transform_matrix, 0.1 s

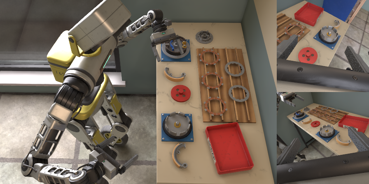R 305 -310 311, 37 89 -28, 93 -36 7, 110. L 323 240 244, 60 -67 -44, -74 -67 1, 110. Base. Camera 560 -770 1435, -21 53 -82, 94 35 -2
right matrix: 0.042 0.930 0.365 0.305 0.282 -0.361 0.889 -0.310 0.958 0.066 -0.278 0.311; gripper: 0.110
left matrix: 0.305 -0.741 0.598 0.323 -0.319 -0.671 -0.669 0.240 0.897 0.014 -0.441 0.244; gripper: 0.110
base: 0.000 0.000 0.000

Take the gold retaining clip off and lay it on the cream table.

right matrix: 0.041 0.929 0.367 0.305 0.282 -0.363 0.888 -0.310 0.959 0.067 -0.277 0.311
left matrix: 0.306 -0.741 0.598 0.324 -0.320 -0.671 -0.669 0.240 0.897 0.014 -0.442 0.244
base: 0.000 0.000 0.064
